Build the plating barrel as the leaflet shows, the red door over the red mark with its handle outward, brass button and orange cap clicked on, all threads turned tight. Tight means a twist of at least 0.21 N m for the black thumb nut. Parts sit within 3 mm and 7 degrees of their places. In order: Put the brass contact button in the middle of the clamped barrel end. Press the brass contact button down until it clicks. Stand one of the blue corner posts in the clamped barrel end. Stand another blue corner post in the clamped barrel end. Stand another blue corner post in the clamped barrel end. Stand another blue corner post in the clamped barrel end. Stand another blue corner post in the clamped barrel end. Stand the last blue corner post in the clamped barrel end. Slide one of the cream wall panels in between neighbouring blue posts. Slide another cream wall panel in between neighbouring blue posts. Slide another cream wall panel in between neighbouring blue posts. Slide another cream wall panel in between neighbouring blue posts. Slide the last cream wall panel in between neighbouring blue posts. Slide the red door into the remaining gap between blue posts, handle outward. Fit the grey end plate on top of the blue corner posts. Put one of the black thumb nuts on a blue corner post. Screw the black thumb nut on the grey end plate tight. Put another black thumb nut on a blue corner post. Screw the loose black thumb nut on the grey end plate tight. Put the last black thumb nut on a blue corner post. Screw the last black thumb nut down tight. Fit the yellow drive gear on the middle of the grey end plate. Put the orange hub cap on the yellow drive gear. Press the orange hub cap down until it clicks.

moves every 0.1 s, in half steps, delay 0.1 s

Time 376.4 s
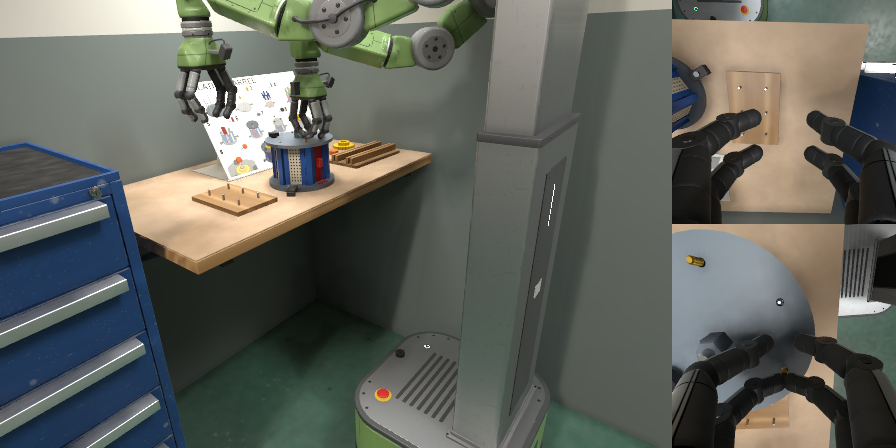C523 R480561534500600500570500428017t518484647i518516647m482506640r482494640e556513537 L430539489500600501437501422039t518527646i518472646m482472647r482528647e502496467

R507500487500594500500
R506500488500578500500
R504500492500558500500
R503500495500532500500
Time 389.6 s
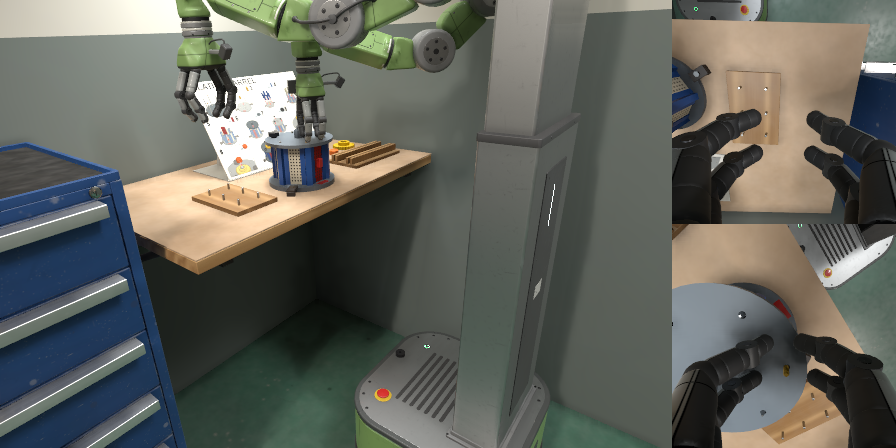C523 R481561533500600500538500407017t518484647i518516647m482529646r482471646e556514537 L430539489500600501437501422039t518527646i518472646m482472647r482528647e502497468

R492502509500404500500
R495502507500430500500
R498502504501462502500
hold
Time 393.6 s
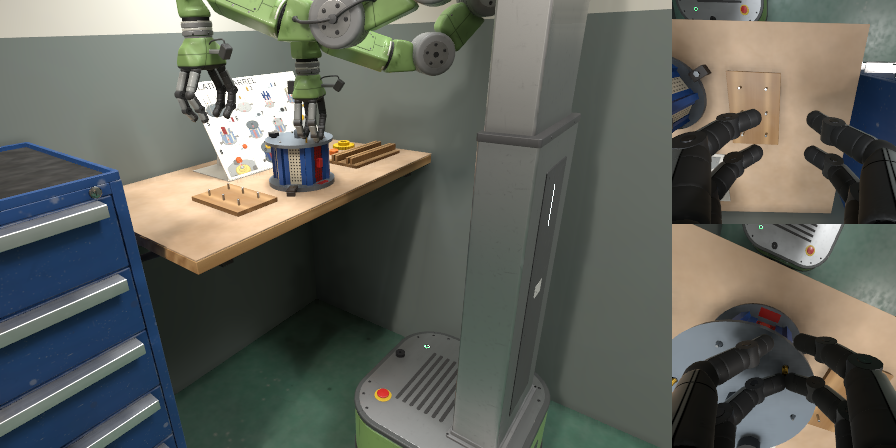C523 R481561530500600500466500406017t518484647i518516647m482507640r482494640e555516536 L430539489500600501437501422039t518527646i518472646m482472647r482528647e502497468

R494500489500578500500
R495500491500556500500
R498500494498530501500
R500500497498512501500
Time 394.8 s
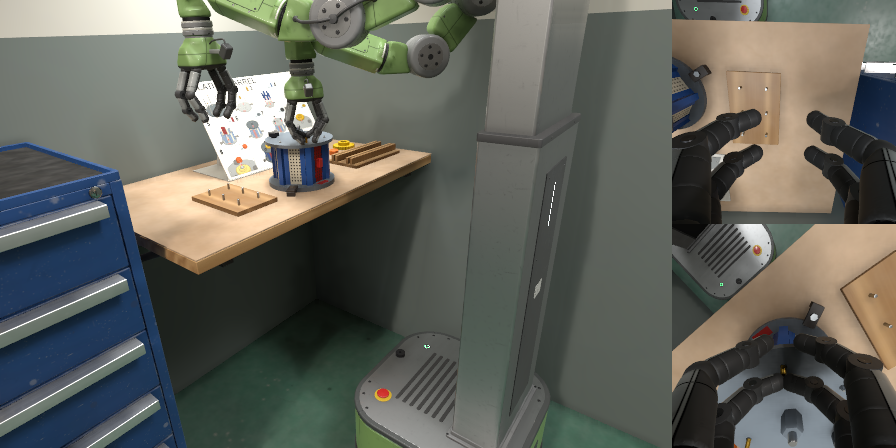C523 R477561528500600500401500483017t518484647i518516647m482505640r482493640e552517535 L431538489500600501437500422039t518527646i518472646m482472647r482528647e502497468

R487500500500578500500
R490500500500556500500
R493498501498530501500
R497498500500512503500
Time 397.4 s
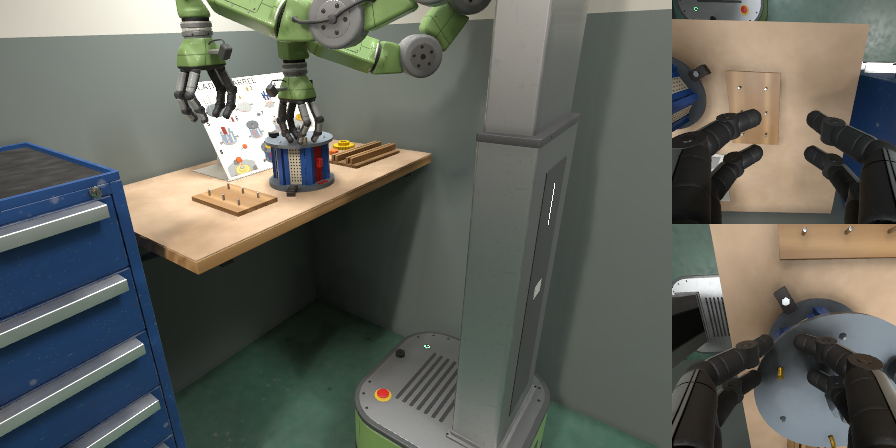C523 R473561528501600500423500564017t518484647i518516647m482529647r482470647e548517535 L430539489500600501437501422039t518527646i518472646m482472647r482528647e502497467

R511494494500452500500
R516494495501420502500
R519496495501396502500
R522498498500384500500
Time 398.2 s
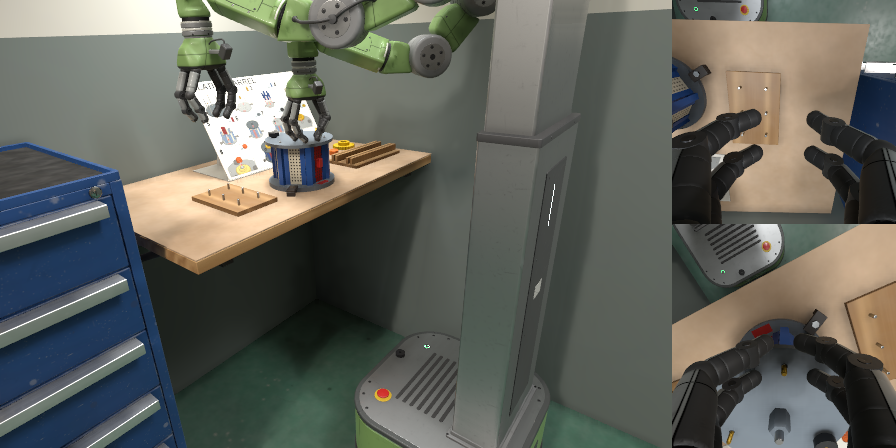C523 R479561528500600500416500445017t518484647i518516647m482529647r482470647e553517535 L430539489500600501437501422039t518527646i518472646m482472647r482528647e502497467

R513498516500382500500
R508498517500382500500
R507498518500382500500
R504500517500382500500
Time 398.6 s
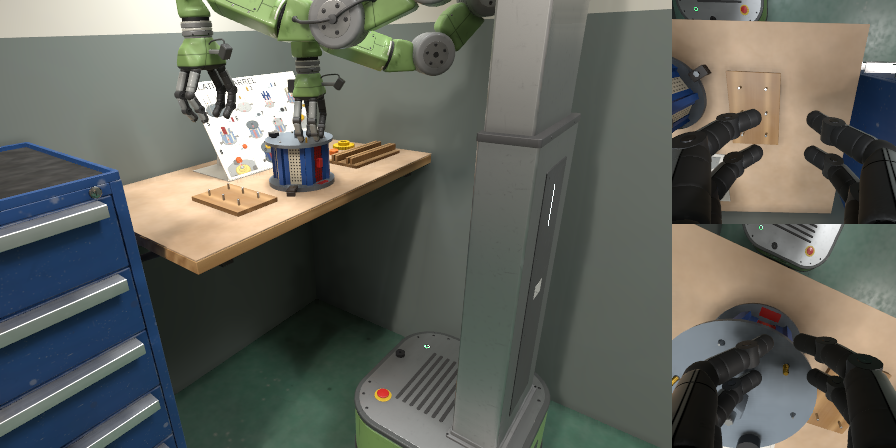C523 R481560531500600500485500401017t518484647i518516647m482529647r482470647e556516536 L430539489500600501437501422039t518527646i518472646m482472647r482528647e502497468

R499502518500382500500
R493502516501382502500
R493504513501386502500
R493504511501404502500
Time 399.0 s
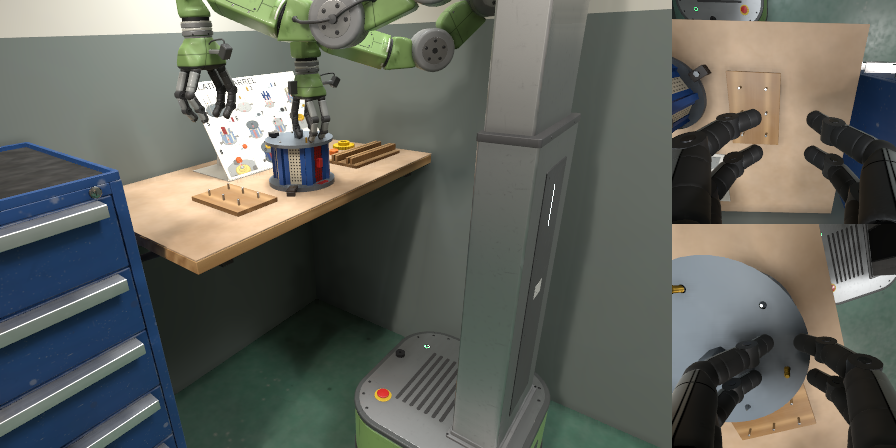C523 R480561534500600500564500423017t518484647i518516647m482529647r482470647e556514537 L430539489500600501437501422039t518527646i518472646m482472647r482528647e502497468

R495502507500430500500
R498500504500462500500
hold
hold
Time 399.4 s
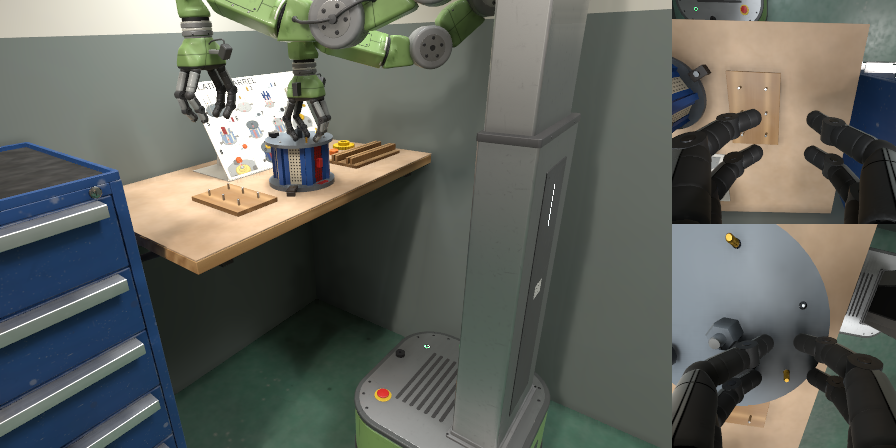C523 R479562536501600500590500457017t518484647i518516647m482529647r482470647e554512537 L430539489500600501437501422039t518527646i518472646m482472647r482528647e502497468

hold
R503498497
hold
hold
R503498500
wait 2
Rm500489501r500512501
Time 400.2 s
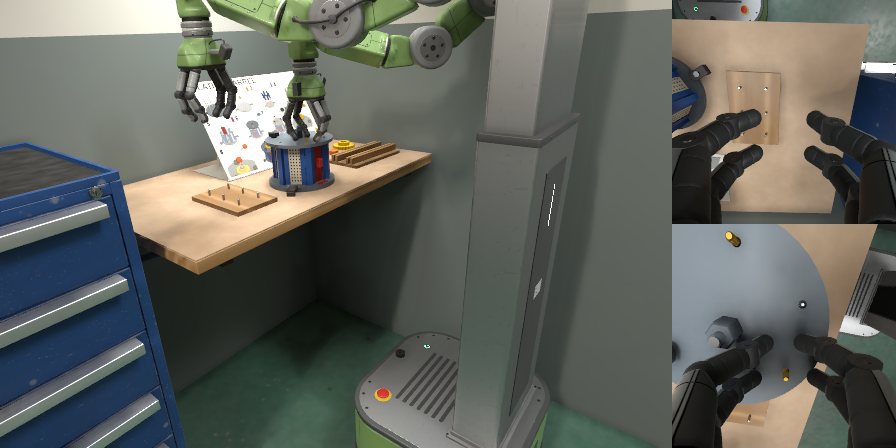C523 R479562535500600500590500456017t518484647i518516647m482529647r482470647e555512537 L430539489500600501437501422039t518527646i518472646m482472647r482528647e502497468

Rm500480494r500520494
Rm500480494r500520494
Rm500480492r500520492
Rm500482491r500518491
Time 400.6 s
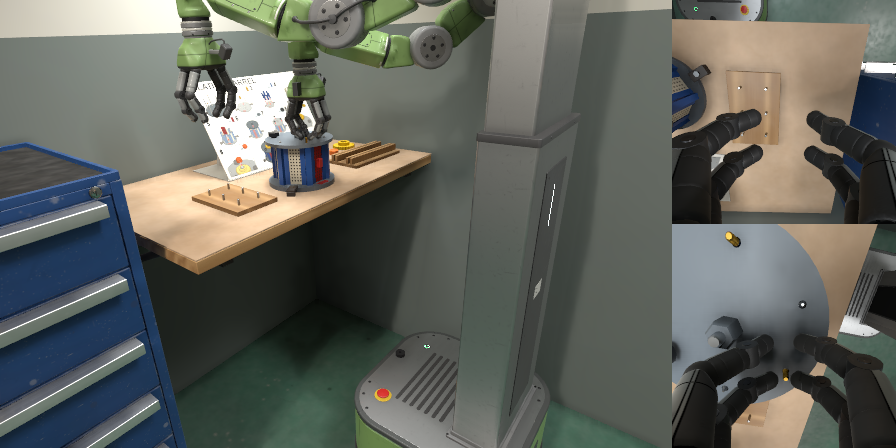C523 R479562535500600500590500456017t518484647i518516647m482511642r482489642e555512537 L430539489500600501437501422039t518527646i518472646m482472647r482528647e502497468

R503498500m500482490r500518490
Rm500482489r500517489
Rm500483489r500517489
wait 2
R506500498500518500500
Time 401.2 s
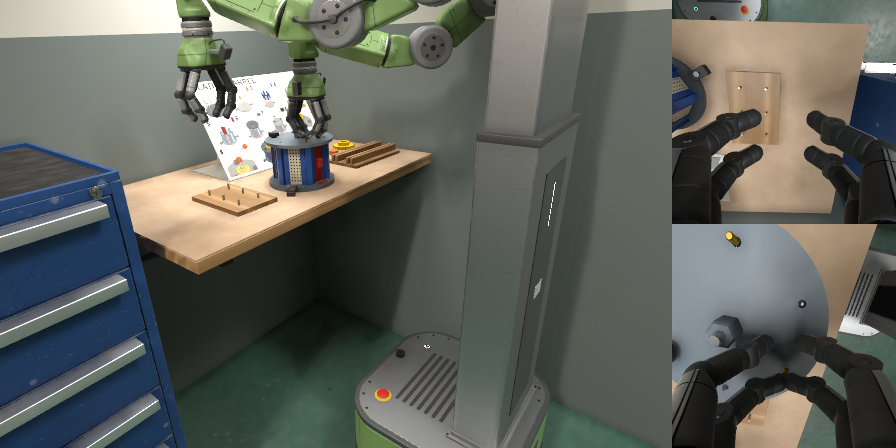C523 R479561535500600500590500456017t518484647i518516647m482507640r482495640e555512537 L430539489500600501437501422039t518527646i518472646m482472647r482528647e502497468

R507500497500542500500
R511500494500568500500
R511500491500586500500
R510502487500596500500
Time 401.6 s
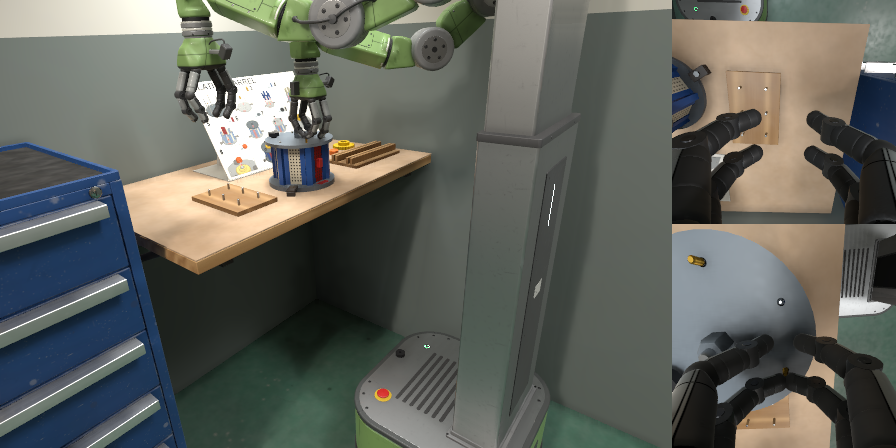C523 R480561534500600500570500428017t518484647i518516647m482507640r482495640e555513537 L430539489500600501437501422039t518527646i518472646m482472647r482528647e502497468

R507502487500594500500
R506502488500578500500
R504500492500558500500
R503500495499532498500
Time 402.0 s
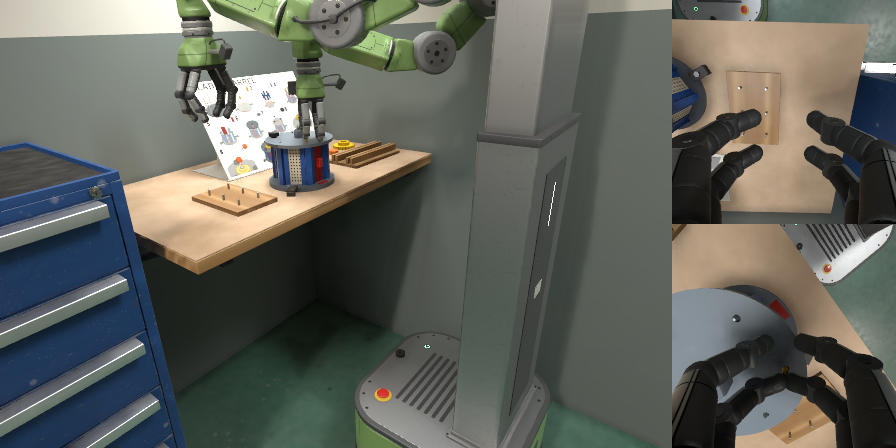C523 R481561532500600500516500401017t518484647i518516647m482507640r482495640e556515537 L430539489500600501437501422039t518527646i518472646m482472647r482528647e502497468

hold
hold
R502502496500518500500
R502502493500542500500
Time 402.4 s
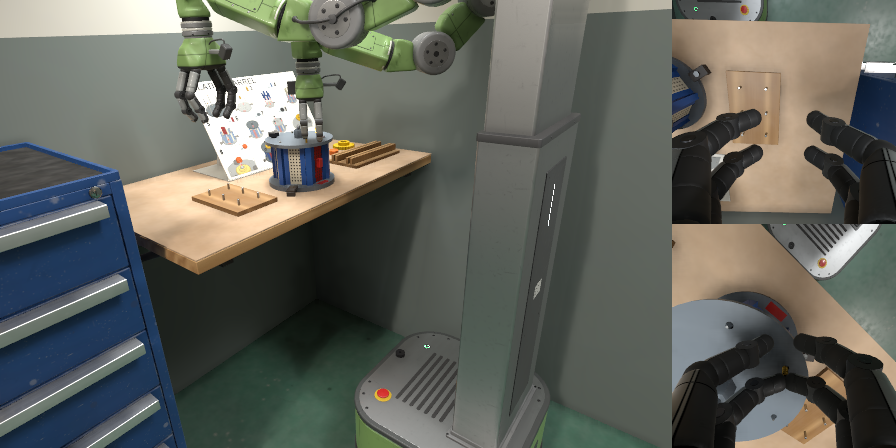C523 R481561532500600500506500400017t518484647i518516647m482507640r482495640e556515536 L430539489500600501437501422039t518527646i518472646m482472647r482528647e502497468

R500500490500566500500
R497500487500586500500
R496500485500596500500
R494500487500594500500
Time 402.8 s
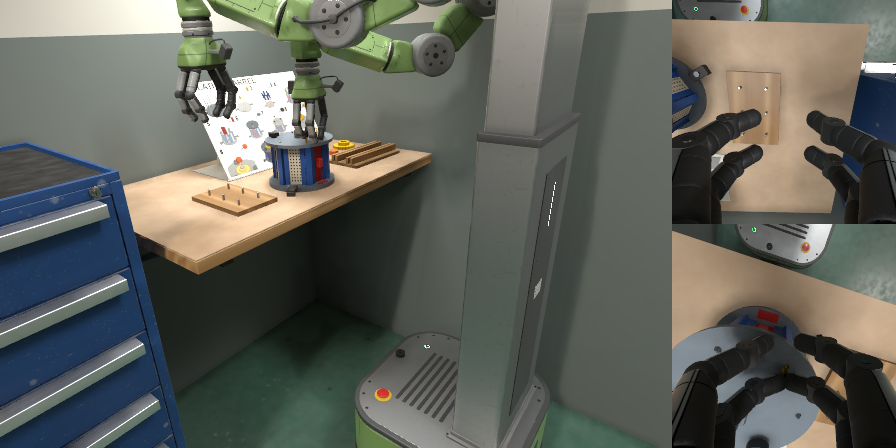C523 R480561530500600500457500410017t518484647i518516647m482507640r482494640e555516536 L430539489500600501437501422039t518527646i518472646m482472647r482528647e502497468

R494500489500578500500
R494500492500558500500
R498500494500532500500
hold
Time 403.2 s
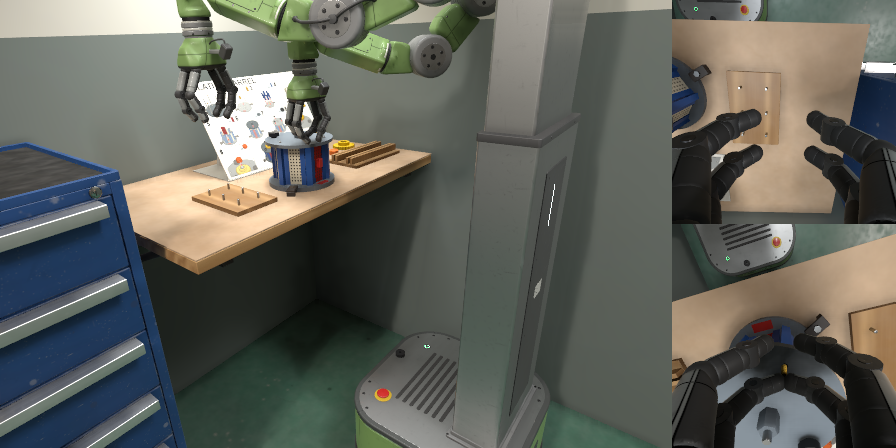C523 R479561528500600501418501442017t518484647i518516647m482506639r482494640e554517535 L430539489500600501437500422039t518527646i518472646m482472647r482528647e502497468

hold
R499500496498520501500
R496500495498542501500
R491500495498566501500
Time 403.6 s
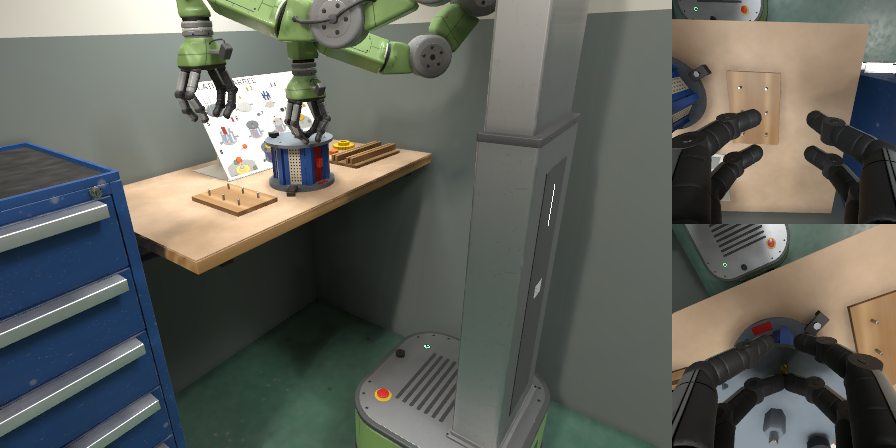C523 R479561528500600501412500452017t518484647i518516647m482506639r482494640e553517535 L430539489500600501437500422039t518527646i518472646m482472647r482528647e502497468

R488500494500584500500
R486500496500596500500
R485500497498596501500
R488500497498578501500
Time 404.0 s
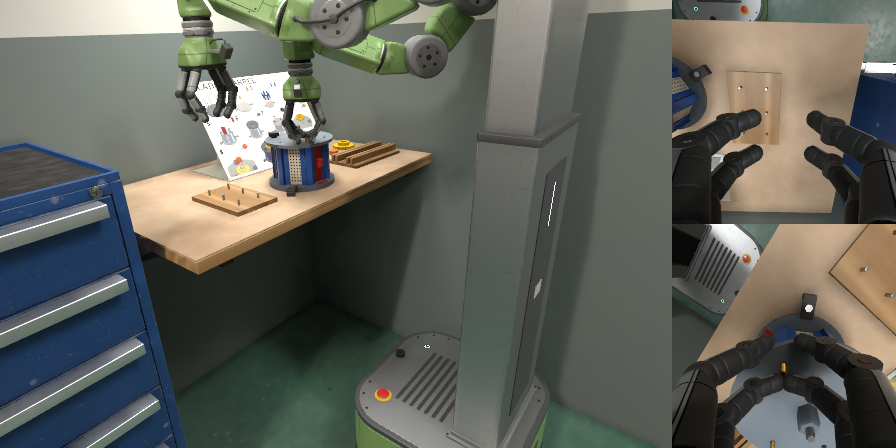C523 R476562528501600501400500510017t518484647i518516647m482505639r482493640e551517535 L431538489500600501437500422039t518527646i518472646m482472647r482528647e502497468

R490498498498556501500
R493498495498532501500
hold
hold
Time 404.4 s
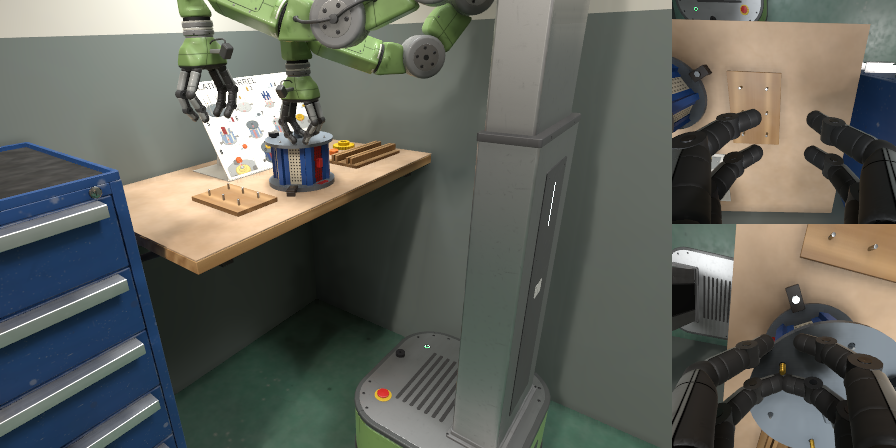C523 R475562529501600500410500544017t518484647i518516647m482504638r482493639e549517535 L431538489500600501437500422039t518527646i518472646m482472647r482528647e502497468

hold
R499496498t500493500i500506500m500519509r500481508
R500490503t500488500i500512500m500525509r500470509
R501472502t500488500i500512500m500525507r500473507
R501454502m500515502r500487501
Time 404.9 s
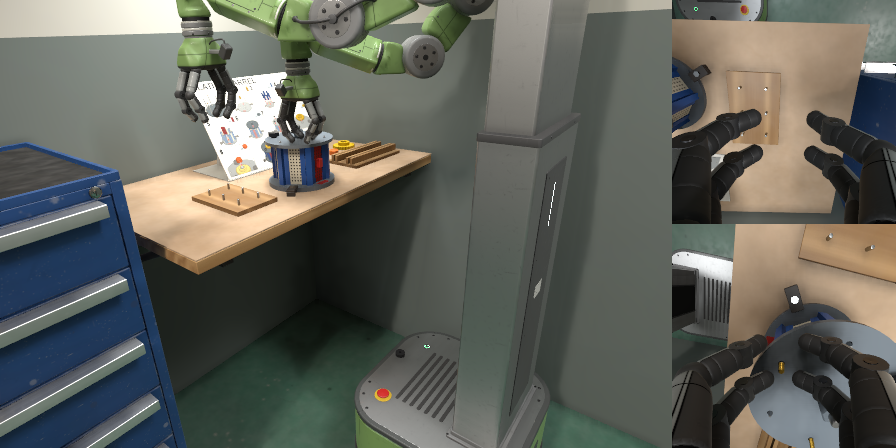C523 R475561529500600500410500544032t518476647i518523647m482520646r482476647e549517535 L430539489500600501437501422039t518527646i518472646m482472647r482528647e502497467

R504448502r500499499
R504452502m500502500
R503470500m500500501r500502500
R503488500m500499500
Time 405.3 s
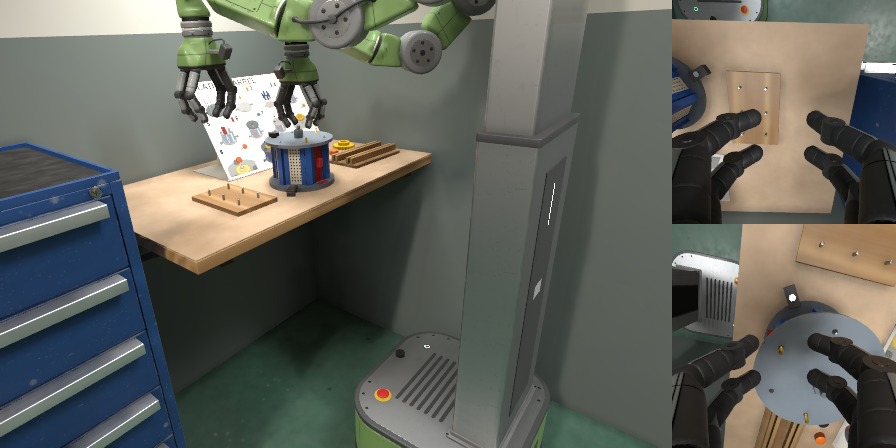C523 R475551529500600500410500544042t518471647i518529647m482530646r482470647e548514535 L430539489500600501437501422039t518527646i518472646m482472647r482528647e502497467

hold
hold
B499500500
B494502500
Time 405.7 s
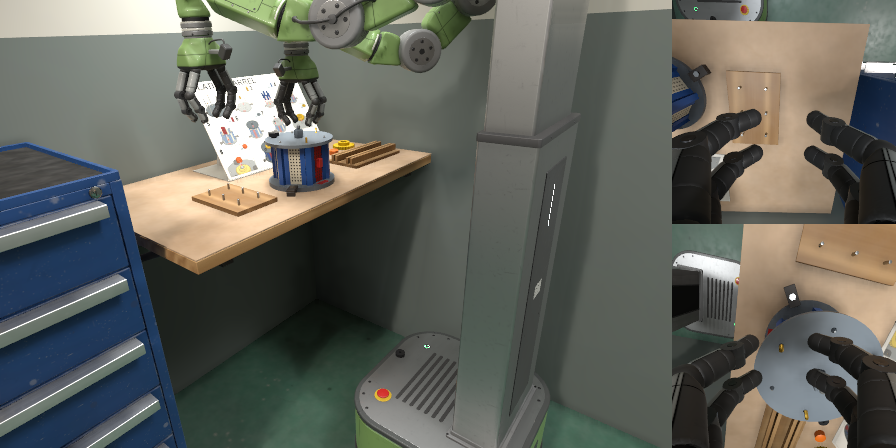C523 R475550529500600500410500544042t518471647i518529647m482529646r482471647e547514535 L430539489500600501437501422039t518527646i518472646m482472647r482528647e502497468

B484506500
B471510500
B460514500
B450517499
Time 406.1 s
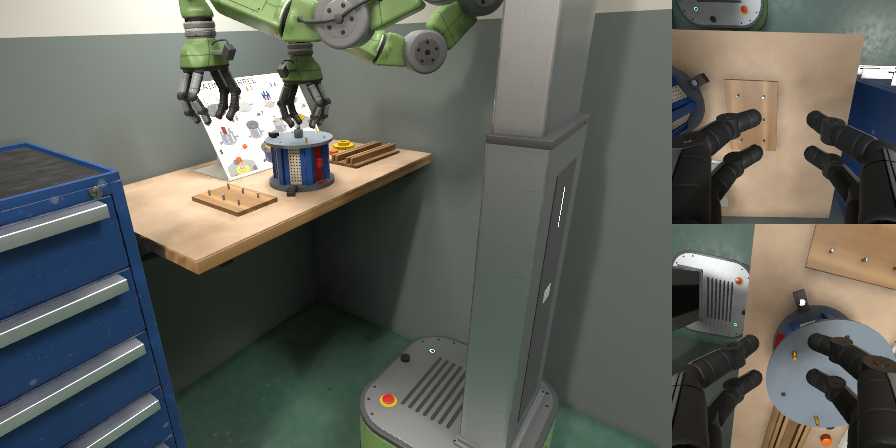C523 R479551523501600499410501544042t518471647i518529647m482529646r482471647e551514530 L434539483500600500437500422039t518527646i518472646m482472647r482528647e506497462

B443520499
B439521499
B437522500
B437522500
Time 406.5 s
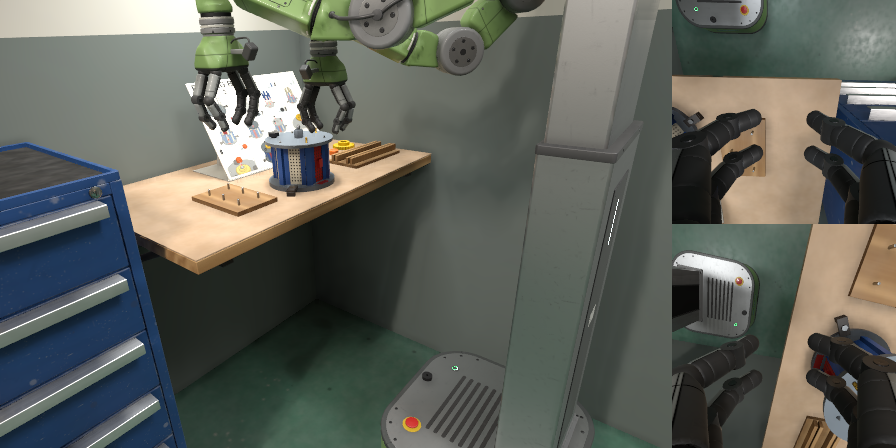C523 R494550500500600500410500544042t518471647i518529647m482529646r482471647e564514509 L449538460500600501437501422039t518527646i518472646m482472647r482528647e518497442

B439521500
B443519499
B450517499
B460514499
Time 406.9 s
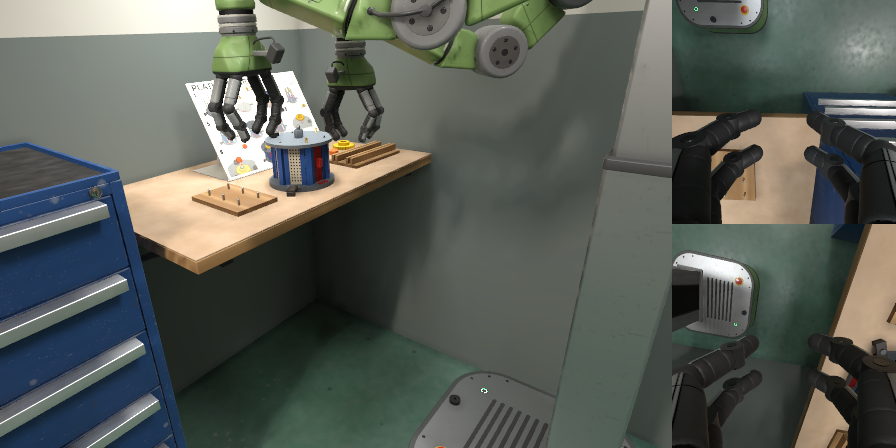C523 R507550478500600500410500544042t518471647i518529647m482529646r482471647e578514487 L462539438500600501437501423039t518527646i518472646m482472647r482528647e532497419

B471511500
B482506500
hold
hold
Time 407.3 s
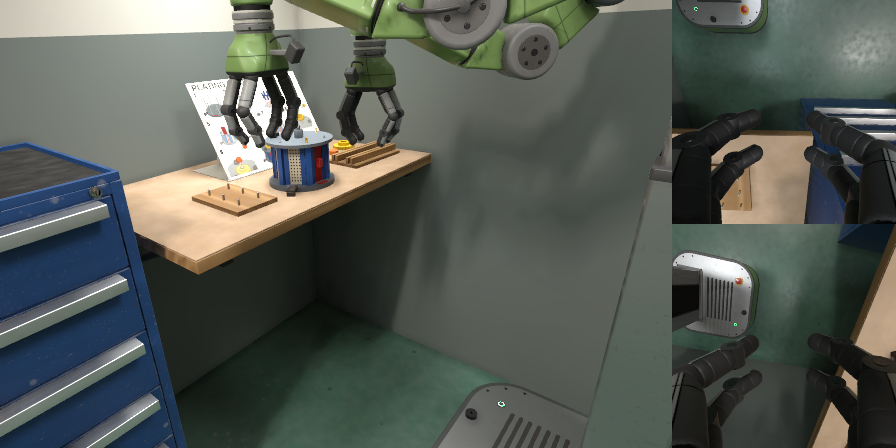C523 R514550468500600500410500544042t518471647i518529647m482529646r482471647e586514475 L469538428500600501437501423039t518527646i518472646m482472647r482528647e540497407

hold
hold
hold
hold
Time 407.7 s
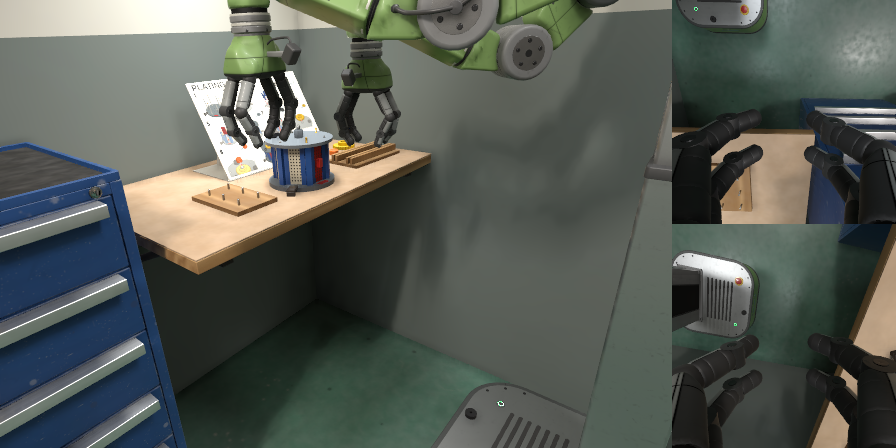C523 R513551470500600500410501544042t518471647i518529647m482529646r482471647e585514475 L468539430500600500437500423039t518527646i518472646m482472647r482528647e540497408

hold
hold
hold
hold
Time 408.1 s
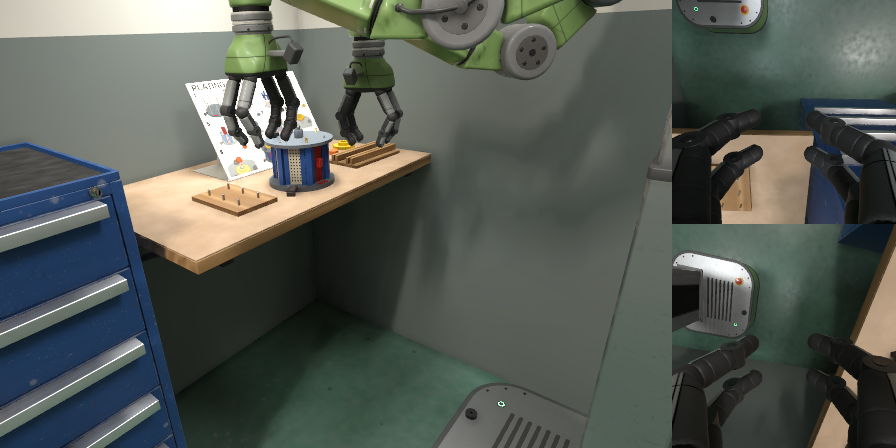C523 R513550469500600500410500544042t518471647i518529647m482529646r482471647e586514475 L469539428500600501437501423039t518527646i518472646m482472647r482528647e540497407

hold
R504500499 L504500499
R505504496e500506500 L505504496e500508500
R504512499e498514501 L504512499e498514501
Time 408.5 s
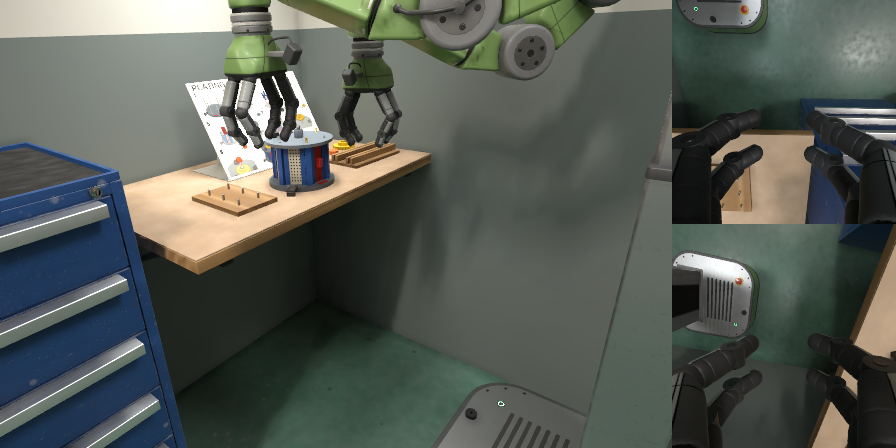C523 R513551469500600500410500544042t518471647i518529647m482529646r482471647e586514475 L468539429500600501437501423039t518527646i518472646m482472647r482528647e540497407

R503520500e498522501 L503520500e498522501
R501528502e498528501 L501526502e498528501
R501534502e497534500 L501532502e498534501
R503540500e498540501 L503538500e498540501
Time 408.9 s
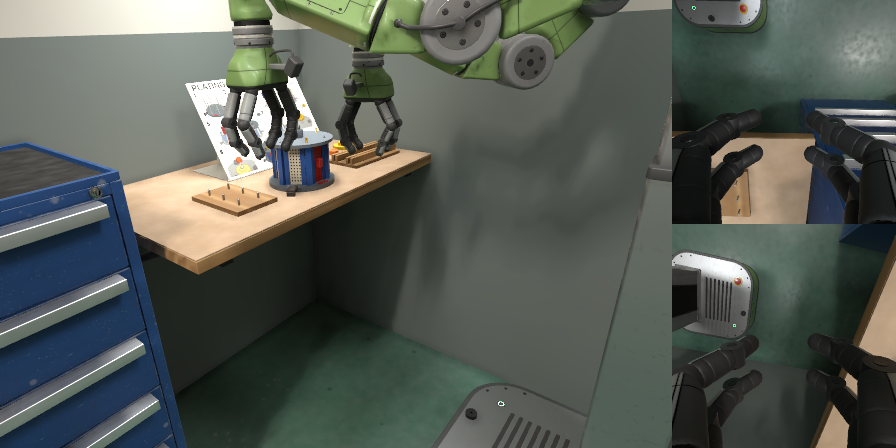C523 R513556469500600500410500544042t518471647i518529647m482529646r482471647e586518475 L468544429500600501437501423039t518527646i518472646m482472647r482528647e540501407

R503544500e500544500 L504544499e500544500
R503550500e500548500 L504550499e500548500
R503552500e500550500 L503552500e500552500
R503550500e500550500 L503548500e498550501
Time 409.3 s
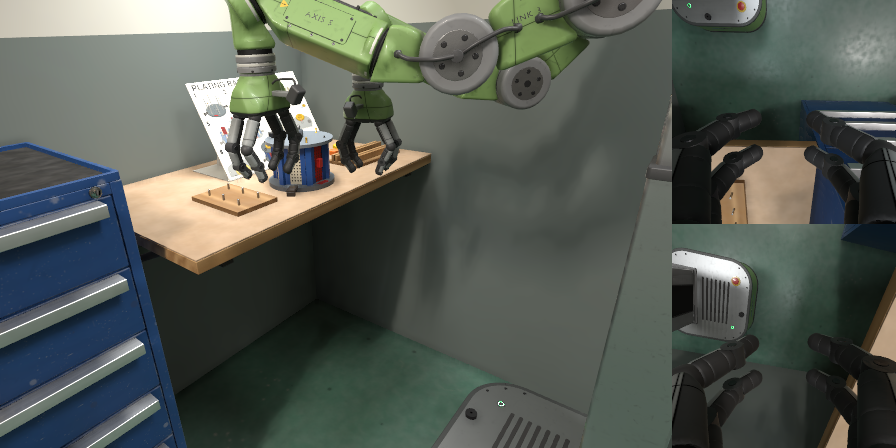C523 R513566469500600500410500544042t518471647i518529647m482529646r482471647e586527475 L469554429500600501437501423039t518527646i518472646m482472647r482528647e540510407

R503546500e500548500 L501546502e498548501
R503546500e500546500 L503546500e498548501
R503544500e500546500 L503544500e498546501
R503544500e500546500 L503542500e500544500
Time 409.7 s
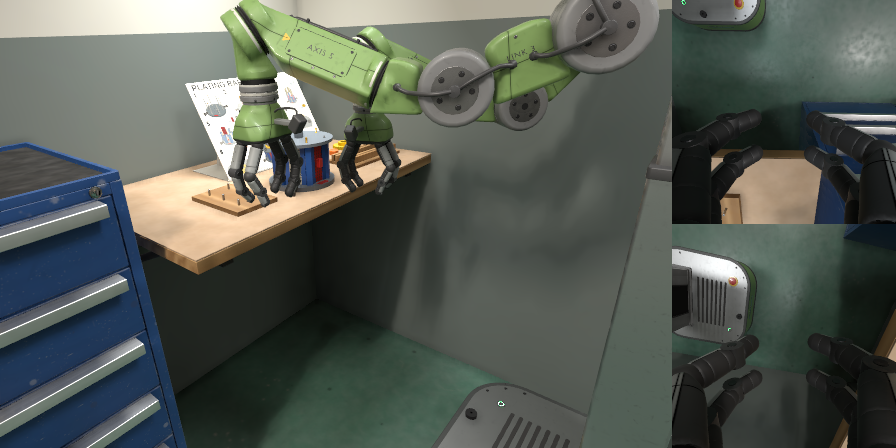C523 R513576469500600500410500544042t518471647i518529647m482529646r482471647e586537475 L468564429500600501437501423039t518527646i518472646m482472647r482528647e540520407

R503542500e498546501 L503544500e500544500
R503544500e500546500 L503544500e498548501
R503546500e500546500 L503544500e498548501
R503548500e500546500 L503546500e500548500
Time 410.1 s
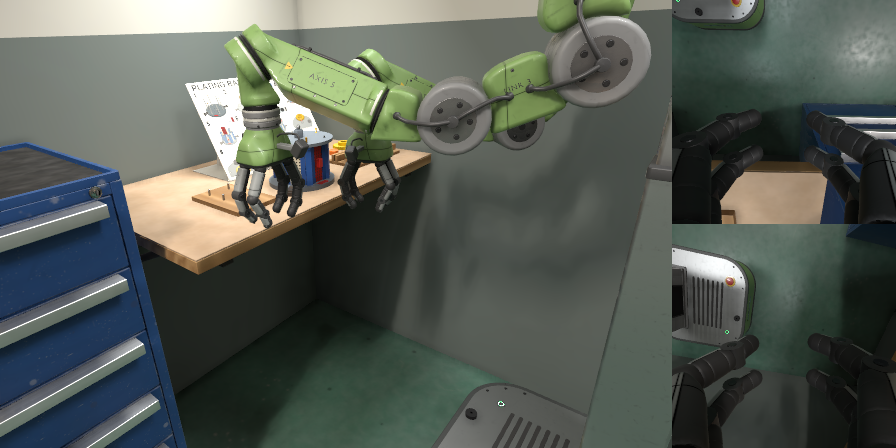C523 R513585469500600500410500544042t518471647i518529647m482529646r482471647e586547475 L468574429500600501437501423039t518527646i518472646m482472647r482528647e540530407

R503544500e500546500 L503544500e500544500
R503544500e498546501 L503544500e500546500
R503546500e500546500 L503546500e498548501
R503544500e500546500 L503544500e498546501
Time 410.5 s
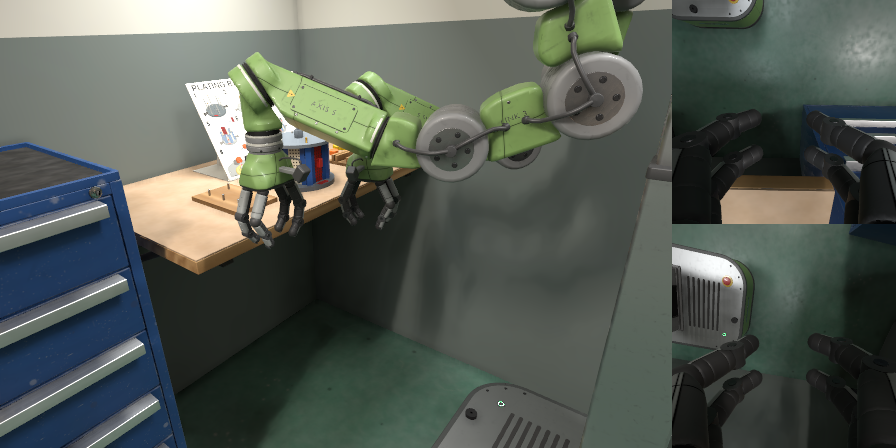C523 R513595469500600500410500544042t518471647i518529647m482529646r482471647e586556475 L468584429500600501437501423039t518527646i518472646m482472647r482528647e540539407

R503540500e497544500 L503540500e498544501
R503542500e497544500 L503542500e500544500
R503544500e498544501 L503544500e498544501
R503546500e500546500 L503544500e498546501
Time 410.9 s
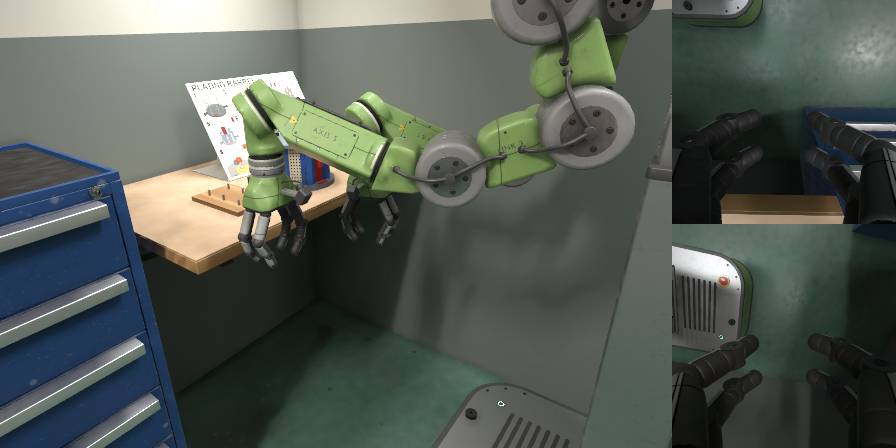C523 R513605469500600500410500544042t518471647i518529647m482529646r482471647e586566475 L468593429500600501437501423039t518527646i518472646m482472647r482528647e540549407

R502542499e497544500 L503542500e498546501
R503544500e498546501 L503544500e498546501
R501544502e498546501 L502544499e498546501
R501546502e500546500 L502546499e498546501
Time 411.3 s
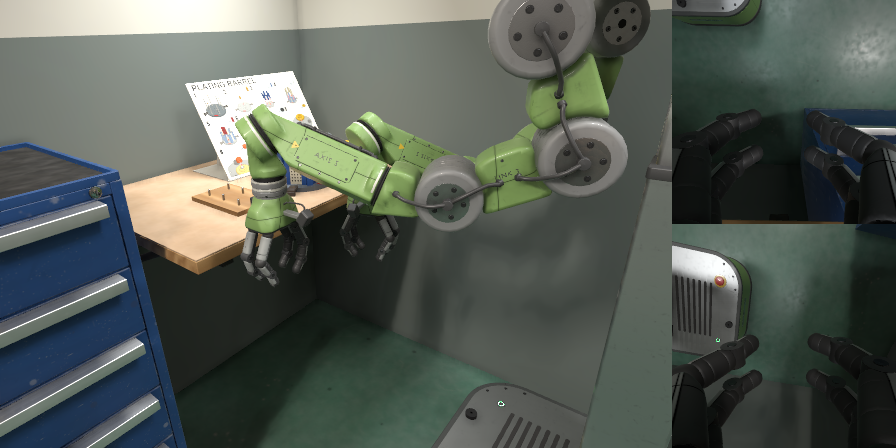C523 R513614469500600500410500544042t518471647i518529647m482529646r482471647e586575475 L469602429500600501437501423039t518527646i518472646m482472647r482528647e540558407

R502542499e497544500 L503540500e498544501
R502544499e500546500 L503544500e498544501
R503544500e500546500 L503544500e498546501
R503544500e500544500 L503544500e498546501
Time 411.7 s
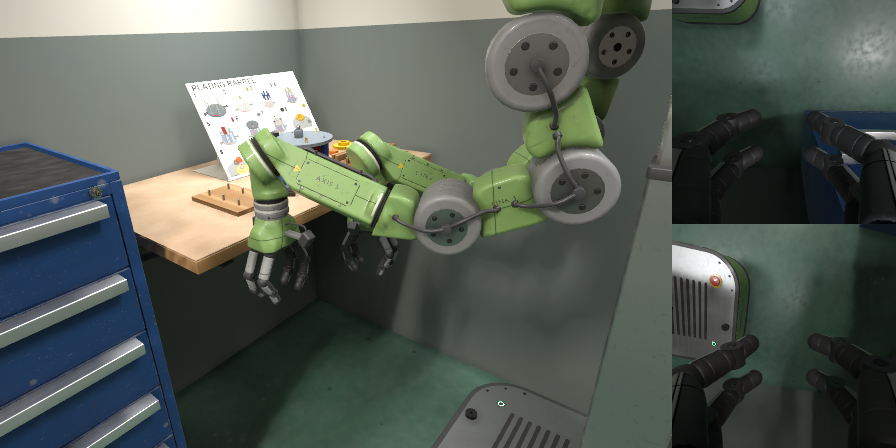C523 R513624469500600500410500544042t518471647i518529647m482529646r482471647e586585475 L469612429500600501437501423039t518527646i518472646m482472647r482528647e540568407

R503540500e500542500 L501538502e498542501
R503542500e500542500 L501540502e498542501
R501542502e500544500 L503542500e498544501
R501542502e498544501 L503542500e500544500
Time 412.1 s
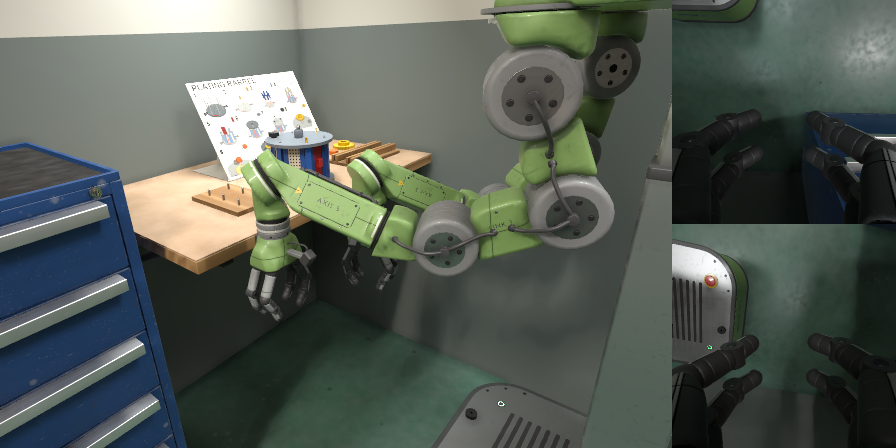C523 R513633469500600500410500544042t518471647i518529647m482529646r482471647e586594475 L468621429500600501437501423039t518527646i518472646m482472647r482528647e540577407

R503540500e498544501 L502540499e500542500
R502542499e500544500 L502542499e498544501
R502544499e500544500 L503544500e498546501
R503540500e498542501 L503540500e498542501
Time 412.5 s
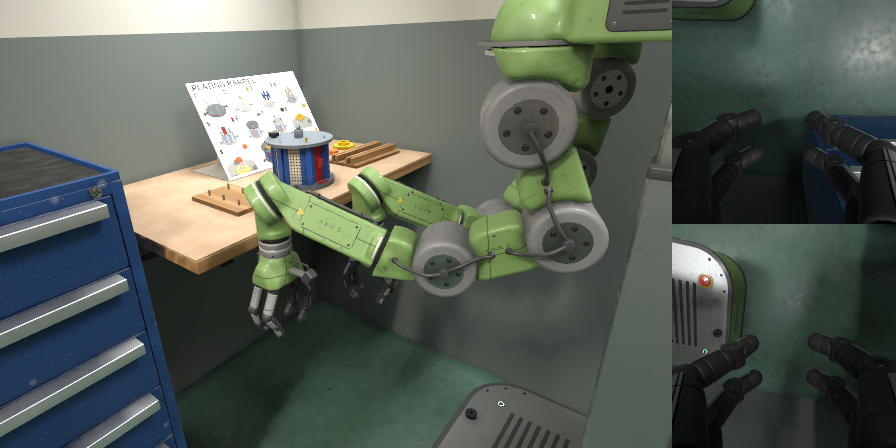C523 R513642469500600500410500544042t518471647i518529647m482529646r482471647e586603475 L469630429500600501437501423039t518527646i518472646m482472647r482528647e540586407

R503534500e498540501 L501534502e498538501
R501528502e497536500 L503528500e497534500
R500522500e497526500 L503520500e498526501
R501514502e498516501 L502514499e498516501
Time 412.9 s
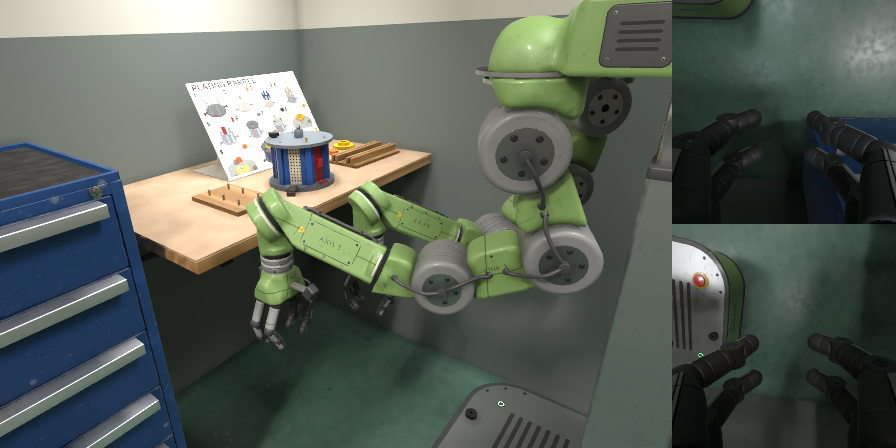C523 R513649469500600500410500544042t518471647i518529647m482529646r482471647e586611475 L469637429500600501437501423039t518527646i518472646m482472647r482528647e540594407

R503508500e500508500 L500506500e498508501
R503502500
hold
hold
hold
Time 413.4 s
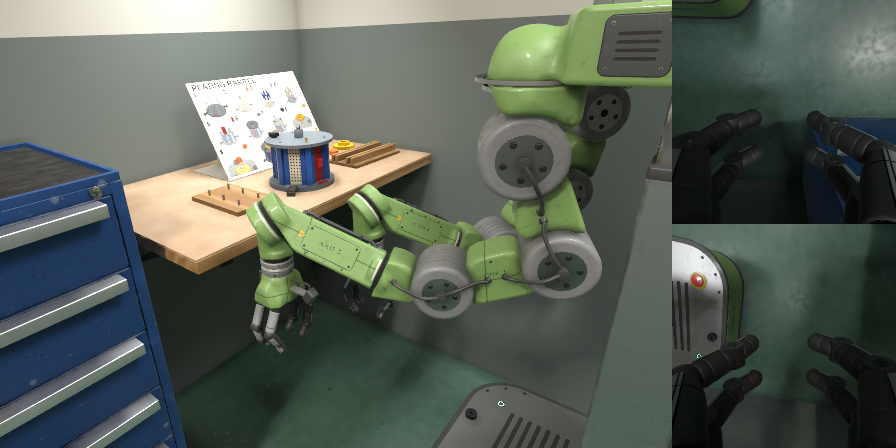C523 R513650469500600500410500544042t518471647i518529647m482529646r482471647e586614475 L468638429500600501437501423039t518527646i518472646m482472647r482528647e540596407

R520514499500482500500
R540532499500460500500
R563550498500438500500
R577560497500424500500
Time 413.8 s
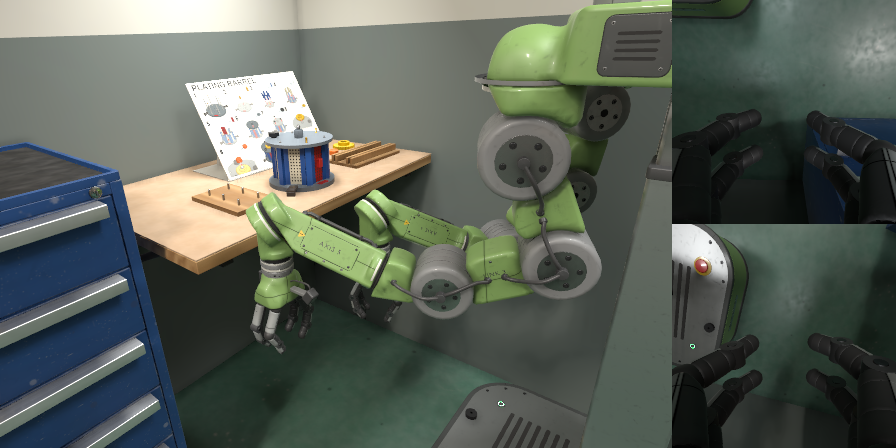C523 R518654469500600500404500527042t518471647i518529647m482529646r482471647e590616475 L468639429500600501437501423039t518527646i518472646m482472647r482528647e540596407

R586568498500416500500
R587568496500414500500
R587570496500412500500
R587570496500412500500
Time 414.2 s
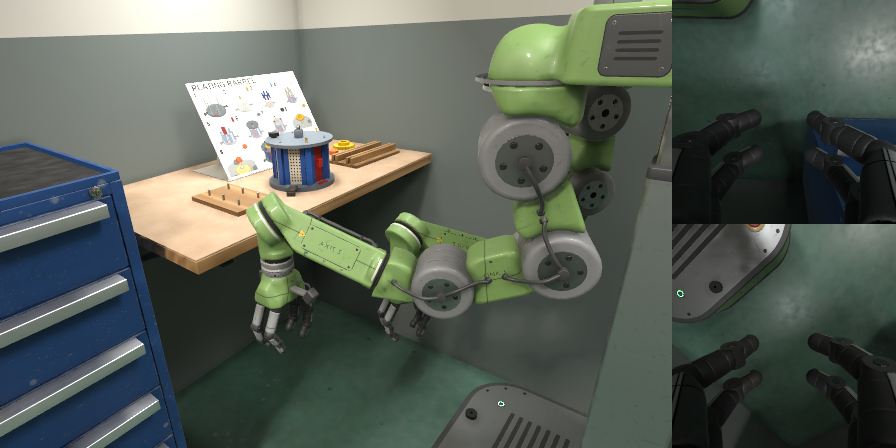C523 R536668468500600500406500467042t518471647i518529647m482529646r482471647e608622476 L468638429500600501437501423039t518527646i518472646m482472647r482528647e540596407

R587570496500412500500
R587570496500412500500
R587570496500414500500
R587570496500414500500
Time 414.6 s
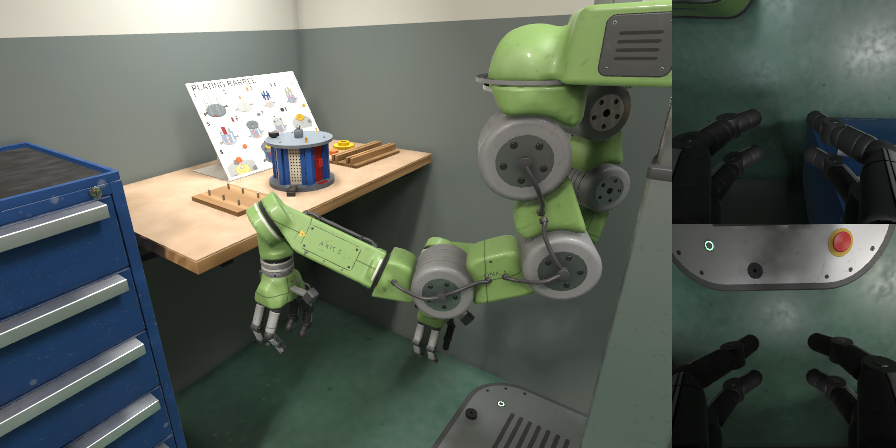C523 R554683467500600500444500417042t518471647i518529647m482529646r482471647e627624478 L468638429500600501437501423039t518527646i518472646m482472647r482528647e540596407

R587570496500412500500
R587570496500412500500
R581576496498418501500
R574584496498426501500
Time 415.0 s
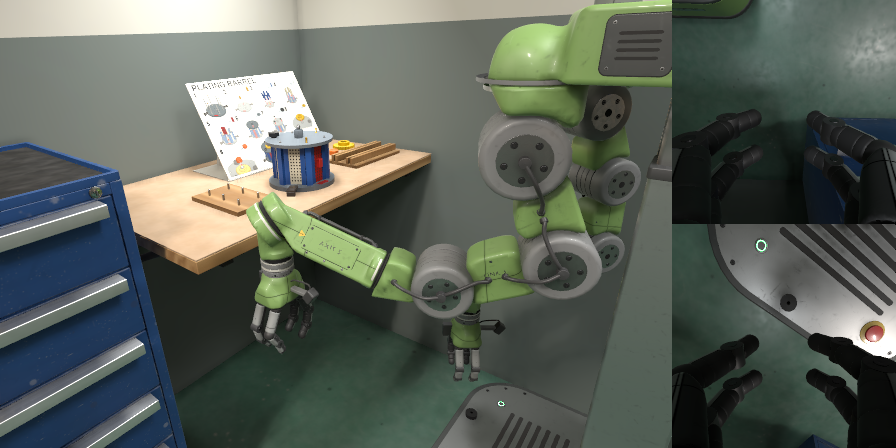C523 R571698467500600500504500400042t518471647i518529647m482529646r482471647e644623482 L468638429500600501437501423039t518527646i518472646m482472647r482528647e540596407

R554584497500446500500
R536580499500466500500
R517570499500482500500
R508556501
